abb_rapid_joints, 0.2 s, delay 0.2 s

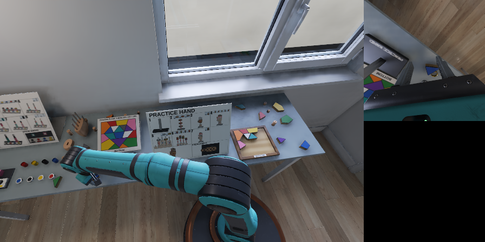R joints -48 15 99 0 67 16, 540 534 61, 0 0 -100, -54 84 0, 58. Camera 140 298 898, 51 -26 -82, -45 -89 1
MoveAbsJ [-48.2,14.6,98.7,-0.2,66.7,15.7], vmax, fine, tool0;
g_MoveTo 58.4;

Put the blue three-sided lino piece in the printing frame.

MoveAbsJ [-48.4,20.0,92.2,-0.2,67.7,15.6], vmax, fine, tool0;
